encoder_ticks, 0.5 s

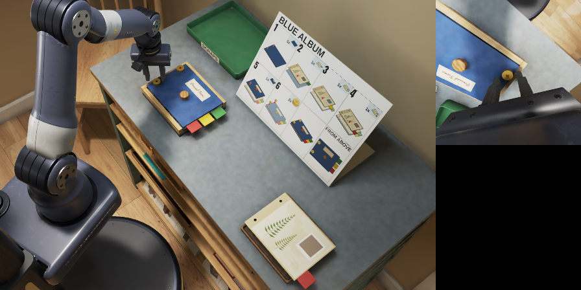R joints -4 38 89 0 53 154, 512 28 82, 1 0 -100, -50 87 -1, 36. Torso joints 518. Base. Camera -197 -645 1196, 45 29 -84, 52 -85 -1
2007,2476,3060,2046,2650,3797,36,518,0,0,2048

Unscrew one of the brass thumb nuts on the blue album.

2010,2496,3067,2045,2623,3794,33,518,0,0,2048
